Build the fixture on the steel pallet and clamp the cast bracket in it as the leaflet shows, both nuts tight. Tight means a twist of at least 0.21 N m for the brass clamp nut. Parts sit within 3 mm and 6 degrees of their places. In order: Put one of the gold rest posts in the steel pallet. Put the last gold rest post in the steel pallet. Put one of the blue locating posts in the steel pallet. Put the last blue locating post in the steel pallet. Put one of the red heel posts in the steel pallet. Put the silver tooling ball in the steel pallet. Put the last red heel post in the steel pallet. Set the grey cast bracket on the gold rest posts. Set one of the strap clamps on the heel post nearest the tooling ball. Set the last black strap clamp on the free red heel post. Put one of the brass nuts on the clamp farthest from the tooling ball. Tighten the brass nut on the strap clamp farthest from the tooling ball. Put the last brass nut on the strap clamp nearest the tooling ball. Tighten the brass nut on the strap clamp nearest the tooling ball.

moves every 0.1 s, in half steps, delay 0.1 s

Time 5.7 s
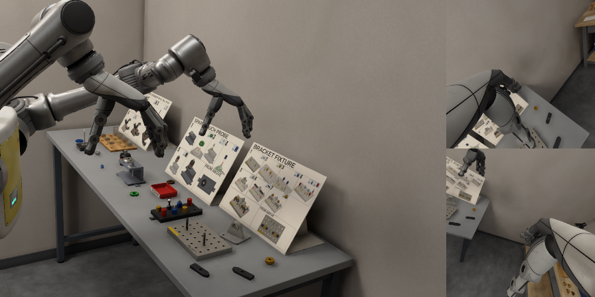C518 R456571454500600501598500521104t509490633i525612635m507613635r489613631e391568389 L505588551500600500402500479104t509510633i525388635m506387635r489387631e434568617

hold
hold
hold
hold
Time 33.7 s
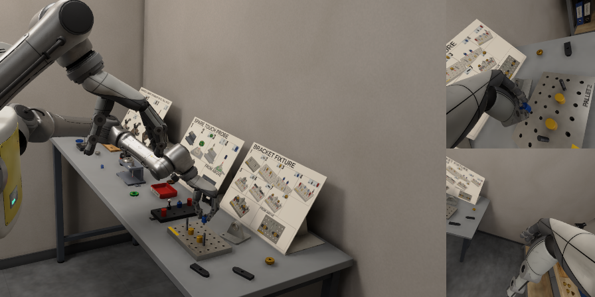C518 R456571453500600501598500521104t509490633i525612635m507613635r489613631e391569389 L497686621499600500400499506010t516463635i526435636m507439635r489454561e395626672

L542520448t502484495
L519524474t502484495
L504520493t502484495m500504498
Lt501488497i498510497m500502499
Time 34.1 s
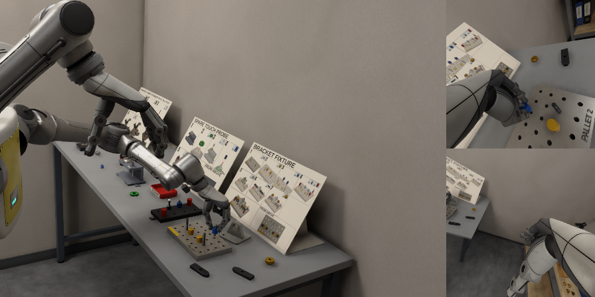C518 R456571453500600501598500521104t509490633i525612635m507613635r489613631e391569389 L505690611499600500400499506010t516463635i526435636m507439635r489454560e406631663

Lt501488497
Lt501488497
Lt501488496
hold
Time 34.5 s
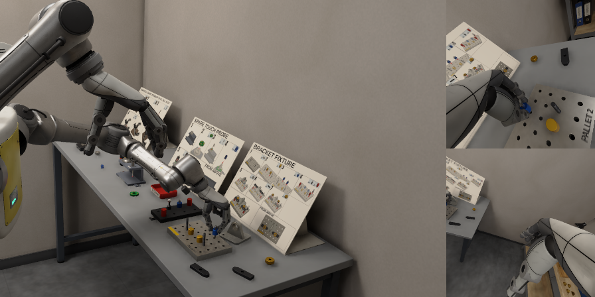C518 R456571453500600501598500521104t509490633i525612635m507613635r489613631e391569389 L505691611500600500400500506011t516463635i527435636m507439635r489454560e406632662

L496498502
hold
hold
hold
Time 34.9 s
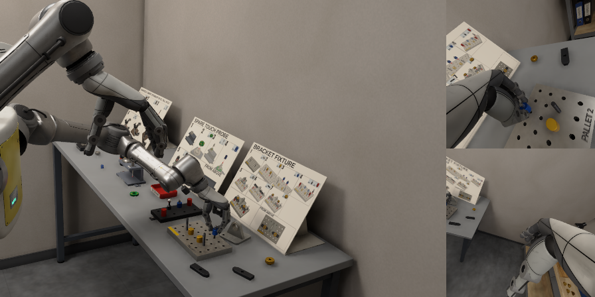C518 R456571453500600501598500521104t509490633i525612635m507613635r489613631e391569389 L505691611500600500400500506011t516463634i527435636m507439635r489454560e406632662

L498498503498500499500t501487496i498511496m500503499
L497500505495500497500t501487496
L494502506491500495500t501486496
L495504504493500496500t502486495i497511496
L496504502t502486495m500504498
